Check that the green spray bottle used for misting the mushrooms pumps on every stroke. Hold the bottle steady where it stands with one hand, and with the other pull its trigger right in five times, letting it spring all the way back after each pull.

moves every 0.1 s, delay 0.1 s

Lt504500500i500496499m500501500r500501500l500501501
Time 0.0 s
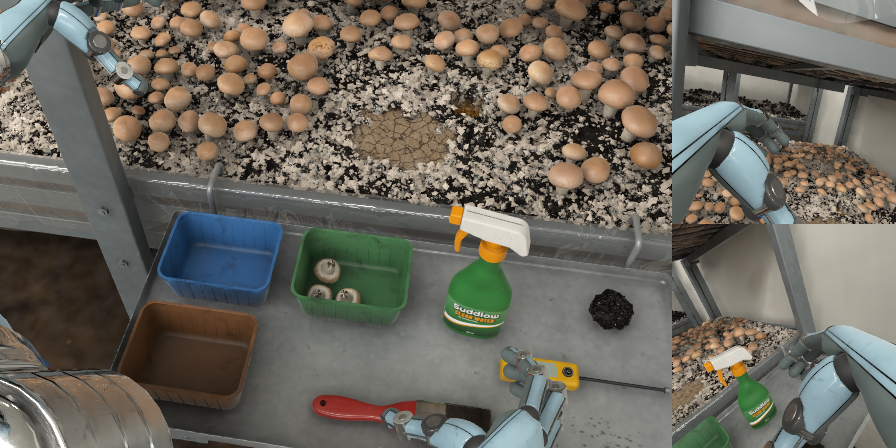C551 R526656322460557572589506545108t516523626i525655627m507655627r489656622l472656603e464629212 L448617406580560503488522403108t516477626i525345627m507345627r489344622l472344603e363654339

Lt510492502i501488494m500513502r500509502l497497497
Lt510492502i501488494r500512504l494497498
Lt509485503i501488493m502513502r499513504l492498499
Lt505485502i501488492m501513501r497513503l496510508
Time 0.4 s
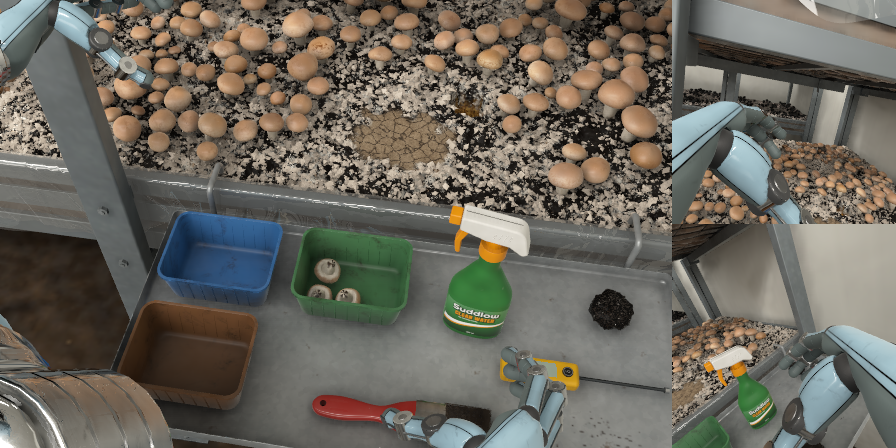C551 R526656322460557572589506545108t516523626i525655627m507655627r489656622l472656603e464629212 L448617406580560503488522403107t527469629i526332621m507358629r488355626l467343603e363654339

Lt503482502i501489493m499513501r495513503l496511508
Lt502480500i501489492m497512501r496513502l497511508
Lt502480498i501489491m497512499r497513501l497512507
Lt502480497i501490491m499512499r500513501l498512506
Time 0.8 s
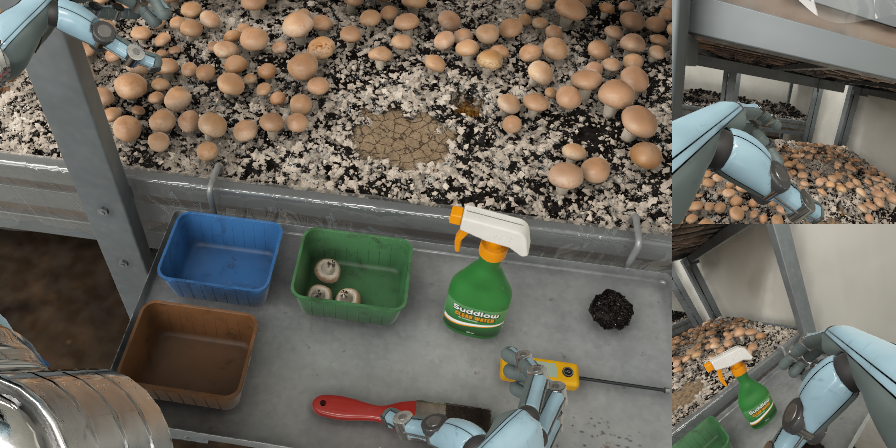C551 R526656322460557572589506545108t516523626i525655627m507655627r489656622l472656603e464629212 L448617406580560503488522403084t530446630i527318611m505373630r483372629l462357612e363654340

Lt502480496i501490490m500512498r501512500l498512506
Lt502480497i501491490m500512498r501512499l499512505
Lt501480496i501491490m500512498r501512499l501512504
Lt501480494i500493492m500511497r501512498l503511504
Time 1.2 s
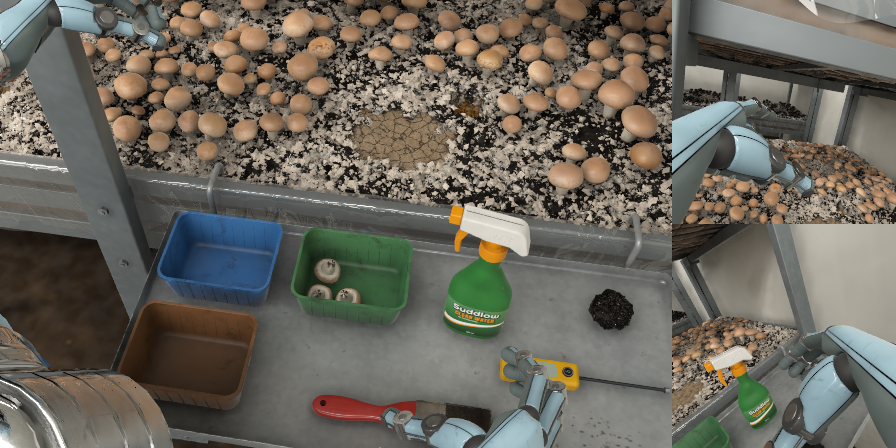C551 R526656322460557572589506545108t516523626i525655627m507655627r489656622l472656603e464629212 L448617406580560503488522403061t532424627i528307600m505387628r484385628l461371619e363654340

Rt500501500i500499500m500499500r500499500l500499501 Lt501481492i500495495m500511497r502512498l504511503
R502498506500499500500t500508502i500488500m500488500r500488500l501493503 L503505496500502500500t501482490i500496495m500511496r502511497l504511502
R505495515500497499500t500510502l500491503 L509514491499506500500t501482490i500497496m500510496r502511497l504511502
R508492525500494498500t500511500i500488500m500488500r500488500l500490501 L515524485498511500500t501485490i500496495m500510495r501511496l505511501
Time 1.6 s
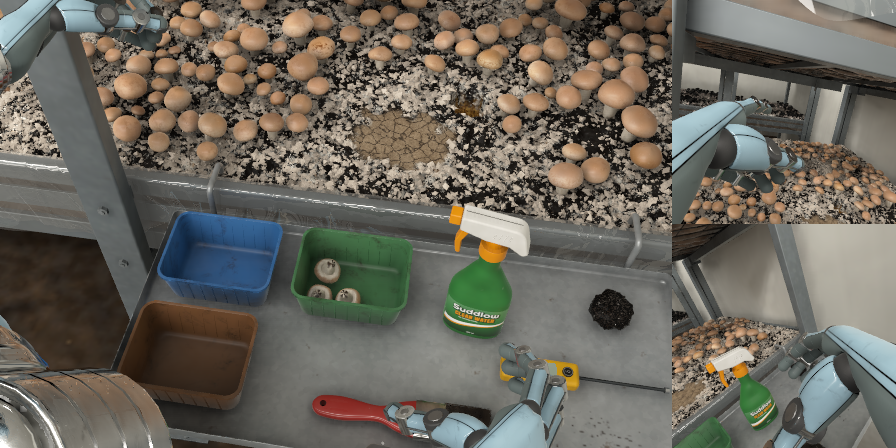C551 R526655324459557571589506546105t516527627i525648628m507648627r489649623l473651606e466630213 L449618404580560501485522403035t533402618i529300592m505401624r486400625l465385623e363655339

R511489534500491497500t500511500i500488500m500488500r500488500l500489500 L520533480498515501500t500493496m500510495r501511496l505511501
R514487539500490496500t500511499i500488500m500488500r500488500l500489500 L521537476498517501500t500494495i501498497m500509495r501510496l505511500
R515487540501489496500t500507500i500495500m500495500r500495500l500496500 L520539475497517501500t500493493m501509495r501510495l504511500
R514488540501488496500i500496500m500496500r500497500l500497499 L519539474497517500500t500496496m501509494r501510495l504511499
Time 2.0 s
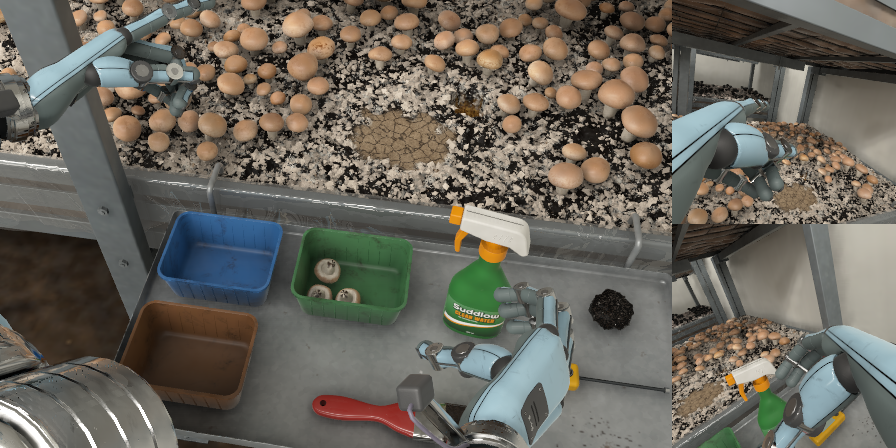C551 R532650339452559565581501558079t516539630i525633627m506633627r489634622l473637607e484635220 L458633394577561481463518409019t534390610i529296588m505413617r488413620l472399624e357656334

R514489539501488496500t500504499 L519538473497518500500t500502502m501508494r501509494l503511499
R515490537501487495500t500504500i500498500r500498500 L520538474497518501500t500502502m502508493r502509494l506510498
R515492535500487495500t500501500l500499500 L521538475497518501500t500502502m500508493r502509494l507510498
R515494532500487495500t500503500i500498500m500499500e536490531 L522539475497518501500t500500499m500507493r501508493l507510497
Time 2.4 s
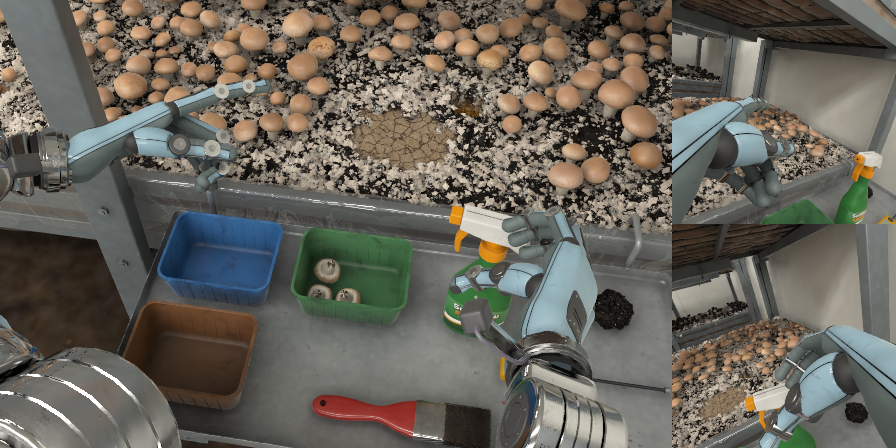C551 R538646356444562555568496574071t516544628i525631627m506631627r489632622l473635606e508631232 L466650381568560459440514421012t534388609i530296587m506423609r489425613l475412623e351655335

R515495529501487495500t500499500i500499500m500499500e528496533 L522538475498517500500t500496495m500507493r501508493l508509497
R514497526501487495500t500503500i500498500e522501535 L525537477498516500500t500495494m500506493r501508493l507509496
R513499524500486495500t500502500i500501500m500501500 L529536479498515501500t500493492m500506493r501507493l506509496
R512501521501487496500t500502500m500501500 L531531482498513501500t500494491m499505492r501507492l506509495
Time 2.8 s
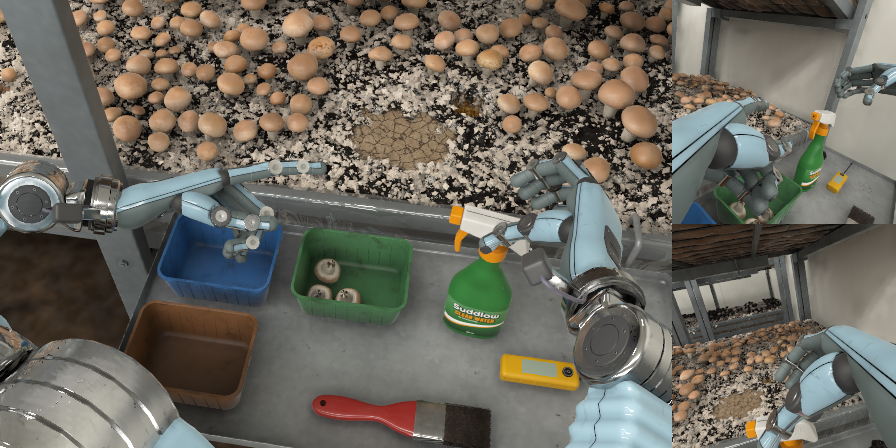C551 R544644368438566543550491586068t516545628i525630627m506631627r489632622l473635606e522629247 L477667370555559441422511438003t534384604i530296587m506432600r491435605l477425619e352651342

R510503517501490497500 L530525486498510501500t500494491m500505492r500506492l506509495
R507504513500492497500 L525518491499507501500t500495492m500505492r500506492l506509495
R505505510500494497500 L519511495500505500500t500496492m500504492r500505492l507508494
R503504507 L512506498m500504492r501505492l507507494
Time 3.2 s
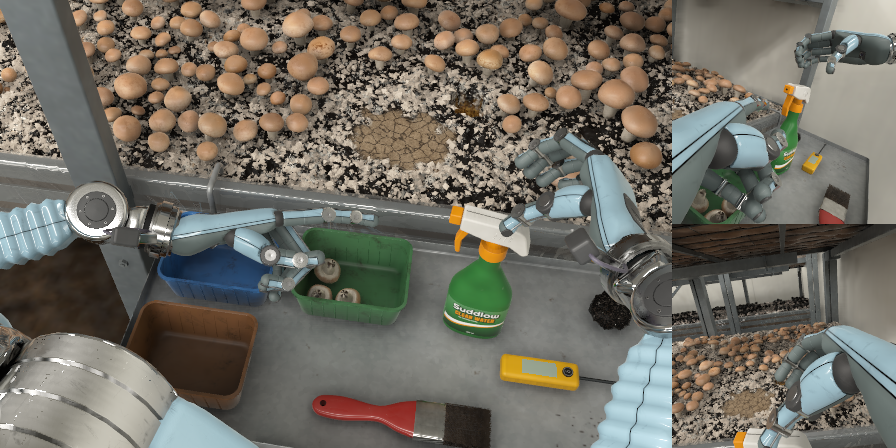C551 R548646375435568532534488593068t516547628i525631627m506631627r489632622l473635606e527631263 L489678364545557432413509451000t534376592i530296587m506439589r491444594l483438613e369651345

Lt500499496m500503492r501504492l505505495
R499500500500500499500 L500500500t500500498m500503492r501504492l505502496
Lm500502493r500504492l504501497
R500500500500500500500t500501500i500499500m500499500r500499500l500499500 Lm500501494r500503492l504500497
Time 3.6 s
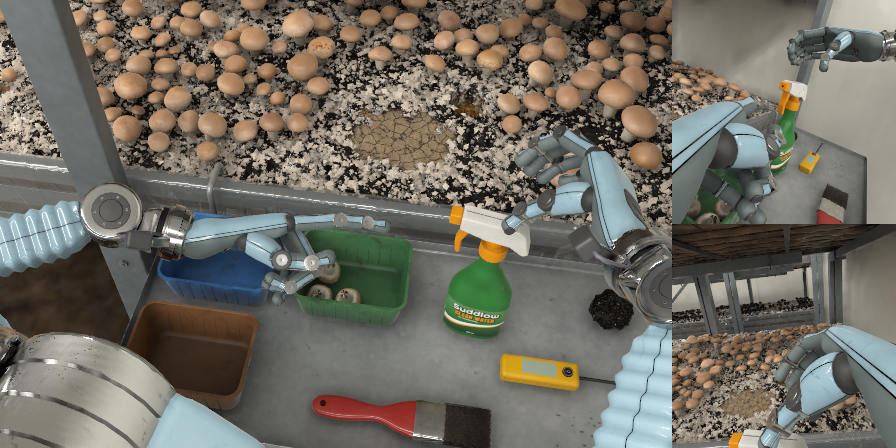C551 R549646376435569532533488594068t516547628i525631627m506631627r489632622l473635606e527631264 L490678364545557432413509451000t534375588i530296587m506442579r492448584l487444607e370651345

R498505500500499500500t500505500i500495500m500495500r500495500l500495500 L501501499m500499495r500503492l504500497
R495513501500496500500 L502502499m500498496r500502493l505500497
R494521501500496500500t500505500i500495500m500495500r500495500l500495500 L503502500m500498497r500500494l505500496
R495526502500497500500t500505500i500495500m500495500r500495500l500495500 L505503500m500498497r499499496
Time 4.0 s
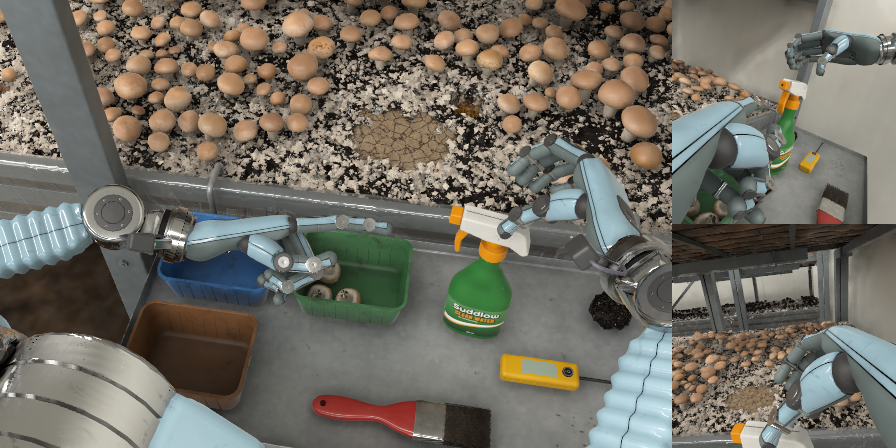C551 R547650376434569529530488595060t516551628i525626627m506627627r489628622l473630606e527632265 L491679364545558432413509451000t534375588i530296587m506441574r492450576l487444606e371651345

R495525501t500505500i500495500m500495500r500495500l500495500 L506503499m500498497r499498497l505500496
R497520500t500505500i500495500m500495500r500495500l500495500 L506504500m500498497r499498497l505501496
R499515500500500500500t500504499i500495500m500495500r500495500l500495500 L506503500m500498497r500498497l505501496
R499510501t500504499i500495500m500495500r500495500l500495500 L506503500r500498497l505501496
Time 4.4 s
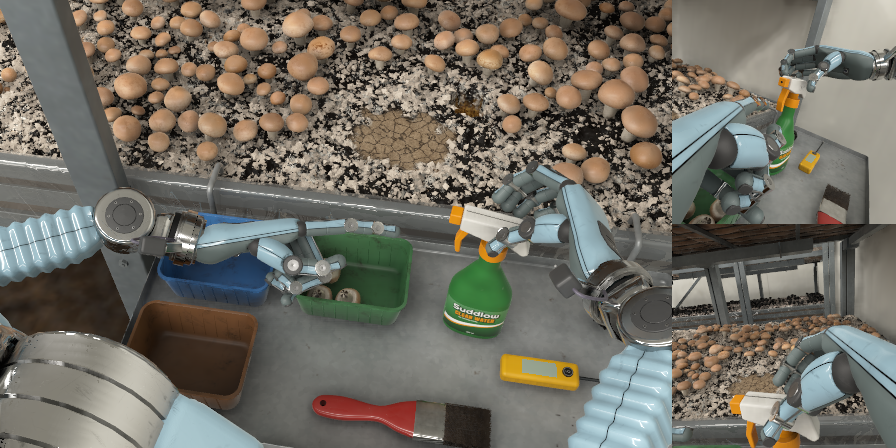C551 R546661377433569528528488595048t516556628i525621627m506621627r489622622l473624606e524637268 L494680364545557432413509451000t534375588i530296587m506439570r491448570l488445603e374651344

R499505500t500504499i500495500m500495500r500495500l500495500 L506503500r500498497l505501496
Rt500505499i500495500m500495500r500495500l500495500 L506503499500500501500r499498497l504501496
R500500499t499505499i500495500m500495500r500495500l500495500 L506503499r499498497l504501496
Rt499505499i500495500m500495500r500495500l500495500 L506502500r499497498l504500496
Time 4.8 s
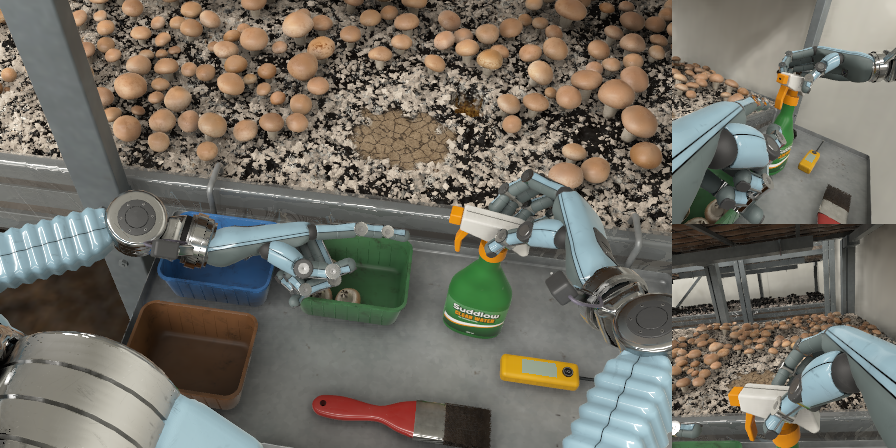C551 R546663377433569528528488595035t517563627i525614627m506615627r489616622l473618606e523639269 L497682363544558432413509451000t534375588i530296587m506438569r491445566l490446600e377651344

Rt499503500i500495500m500495500r500495500l500495500 L506502500r500497498l503500496
Rt500499500i500495500m500495500r500495500l500495500 L507502500l503500496
Ri500501500m500495500r500495500l500495500 L507502500l503501496
Ri500501500m500495500r500495500l500495500 L507501500l503501496
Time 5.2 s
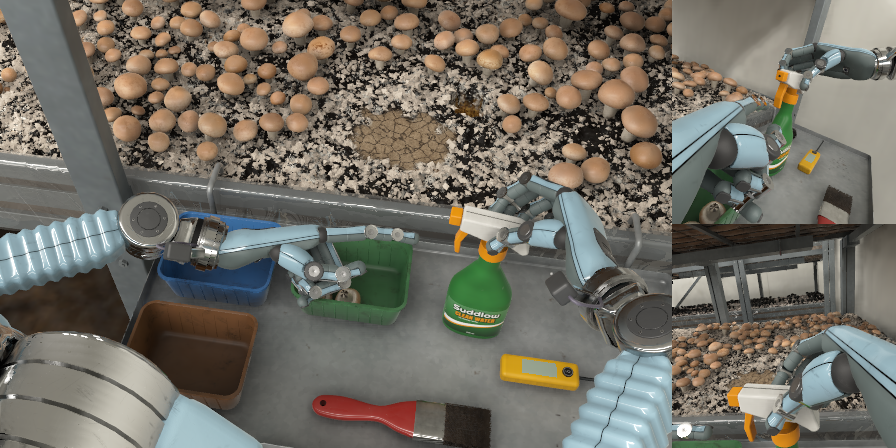C551 R546663377433569528528488595027t516566627i525609628m506609627r489610622l472611606e523639269 L500683363544558432413509451000t534375588i530296587m506438569r491442562l490446597e380651344

Ri500499500m501500500r500495500l500496500 L507502501l503501496
Rt500508499i500494499m500499499 L507501501l503501496
Rt501516498i499489498m500497499r500498499 L507501500l503501496
Rt501520496i499488497m499494498r500497499 L506501500l503501496
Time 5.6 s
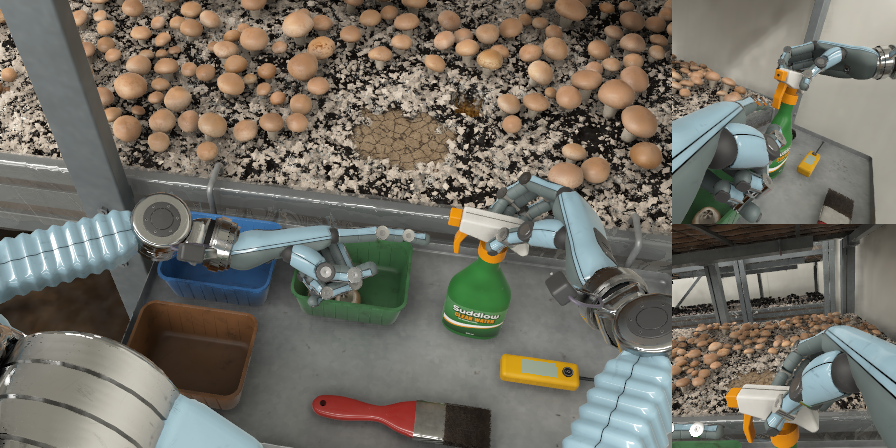C551 R546663377433569528528488595025t516567627i525608627m507608627r489606623l472607606e523639269 L503684364544558432413509451000t534375588i530296587m506438569r491442562l491446595e384650344

R500502500 L506501500l503501495
R500506500t501516496i498486497m500491498l500497500 L506500500
R499511499 L504500501
R499516500 L503500501l503501495
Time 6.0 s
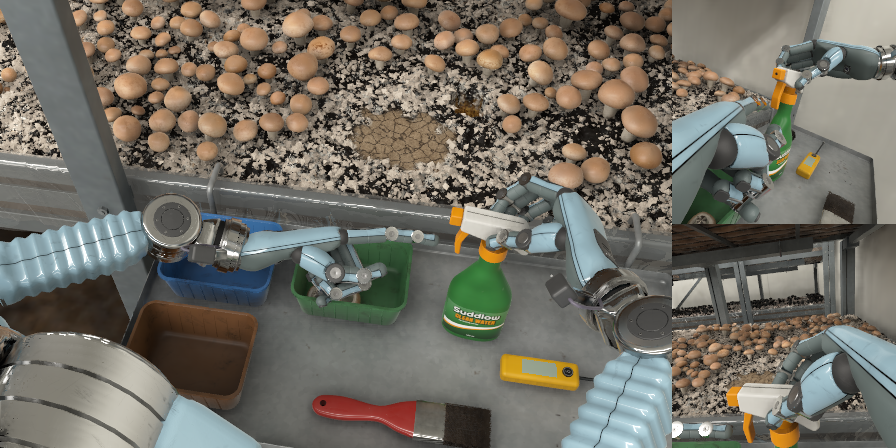C551 R546663377433569529528487595019t517572628i525607627m506606627r489606622l472605606e523639269 L506684364544558432413509451000t534375588i530296587m506438569r491441561l490447594e387650344

R499517500r500497500
R500516499 L502501501
Ll503501495
hold
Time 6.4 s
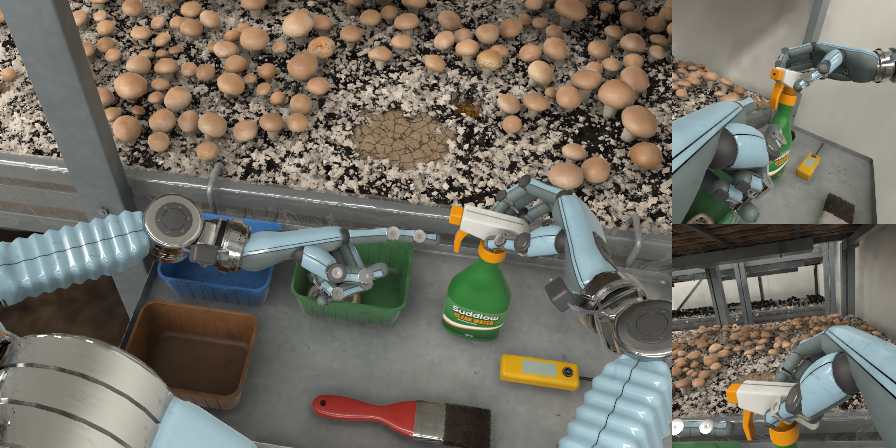C551 R546664377433568529528487595018t519572628i525607627m507606627r489605622l472604606e522640270 L506684363545558432413509451000t534375588i530296587m506438569r491441561l490447593e388649344

hold
Ll503501495
hold
L503501502
Ll503501495
L502501502
hold
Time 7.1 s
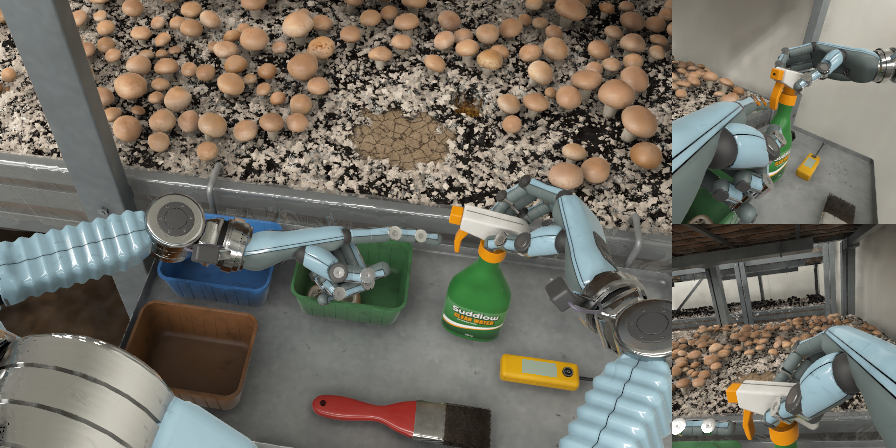C551 R546664377433568529528487595018t519572628i525607627m507606627r489605622l472604606e522640270 L507684364545558432413509451000t534375588i530296587m506438569r491441561l489448591e389649344

R499515500 Ll503501495
L502501500
L505501498
R499515499 L509501496l503501495
L512501495e508496502
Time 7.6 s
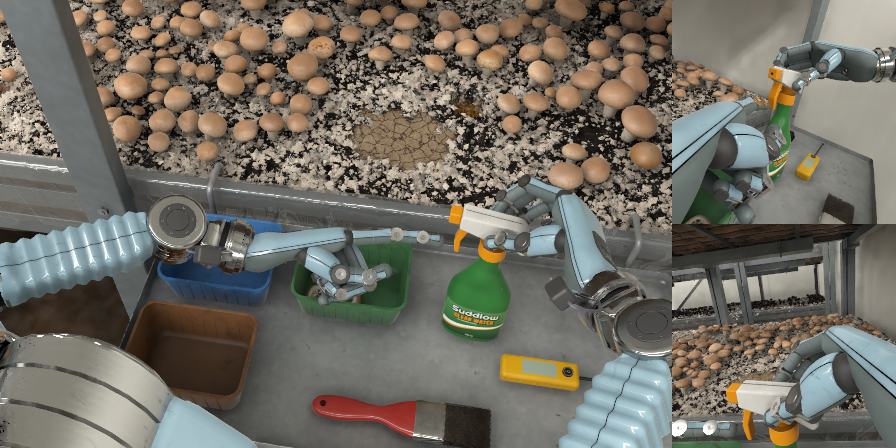C551 R546664377433568529528487595018t519572628i525607627m507606627r489605622l472604606e522640270 L508684363545558432413509451000t534375588i530296587m506438569r491441561l488448590e390649343

R497516500499500501500 L514501495e509494504
R495517501499500503500 L515500494l503501495e510494504
R493517501499500504500 L516498492e510494504
R493517500499500503500 L512498494i504500501l503501495e508494504
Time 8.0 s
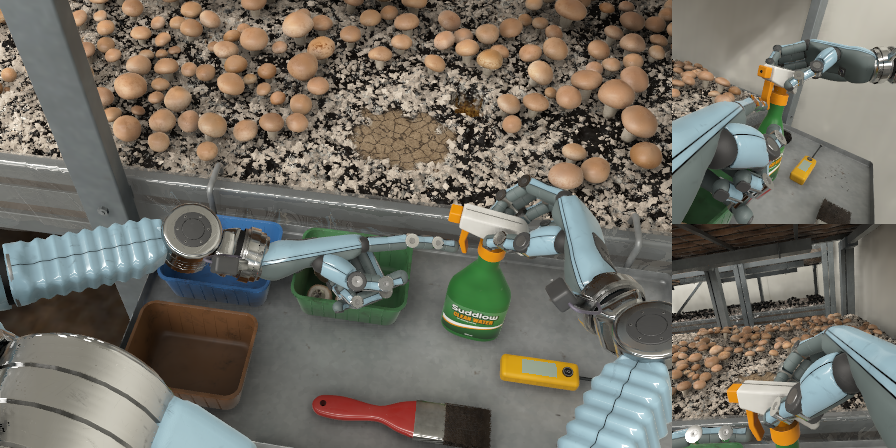C551 R546664377431566530529487595018t519572628i524607627m507606626r489604622l472604606e522640271 L513684360546558432414509450000t534375588i526296586m506438569r491441561l487449589e393648344

L507499497i508501502l503501495e506496503
Li510501503
Ll503501495
R495516500 L503497498502504500500i510501501
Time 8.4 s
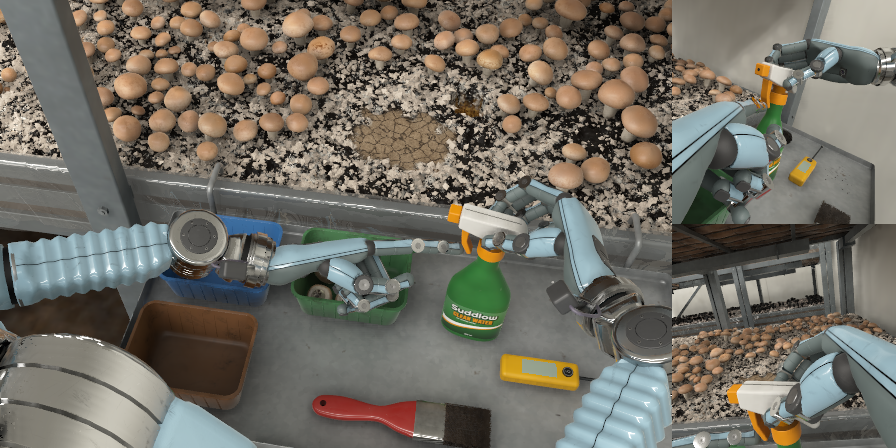C551 R545664377430565531529487595018t519572628i524607627m507606626r489604622l472604606e521641271 L514685360547557433415508448000t534375588i526296588m506438569r491441561l486450587e394647345

R497515500498499498500 L496497502i510498495l503500496e498496507
R499514499497499496500 L490498506i510498495l502500496e492495510
R499514500497500496500 L488499505i510498495l502500496e490497508
R499514499 L490499504i510498495l502500496
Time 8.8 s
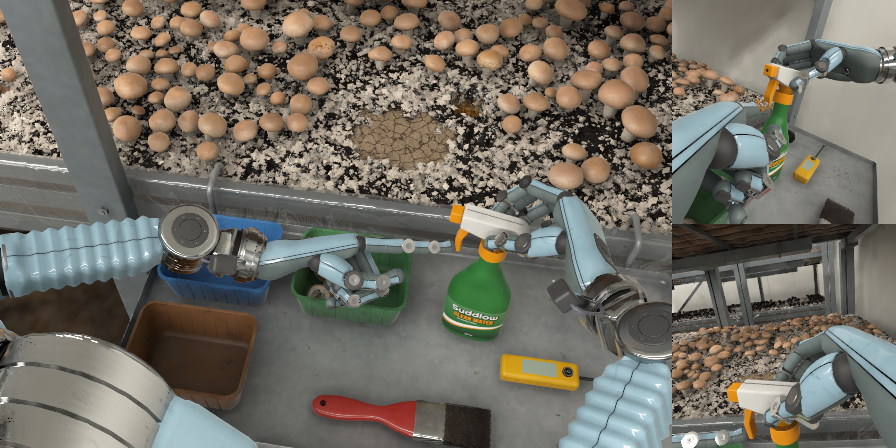C551 R546664377432568529528487595018t519572628i524607627m507606627r489604622l472604606e522640270 L510684362546558433414509449000t534375588i534296588m506438569r491441562l486451582e390646348

R500514499498500499500 L494500503i502497495r499500500l501500496
L500501502i496497494l501500496
R498514500 L508501498i493497494l501500496
R497515499499500501500 L514500495i494501501l501499496
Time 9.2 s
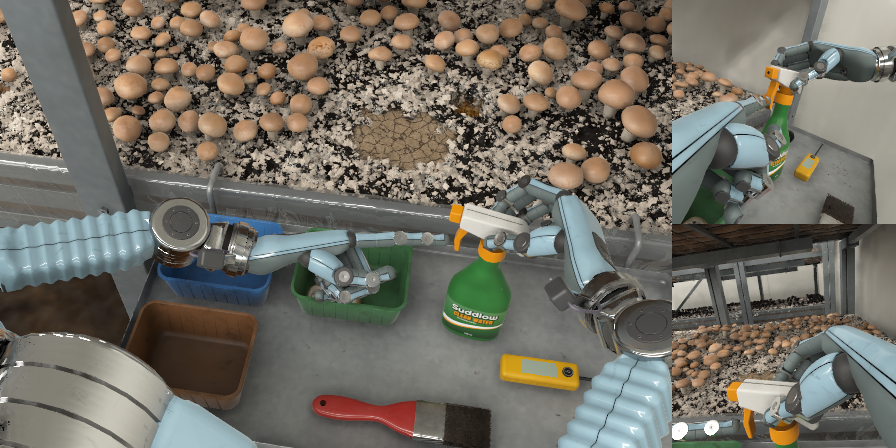C551 R546664377433568529528487595018t519572628i524607627m507606627r489604622l472604606e522640270 L509684362545558432413509451000t534375588i533294583m506438569r490441562l485451578e390646348

R496516500499500503500 L517499494i497502504
R493516501499499504500 L517498492i498506510l501499496e514495501
R493516501 L512499494i501506511l501499496e509494503
R493516501t498516494i499487498m499494499r500497499 L508499495i505508512e507496503
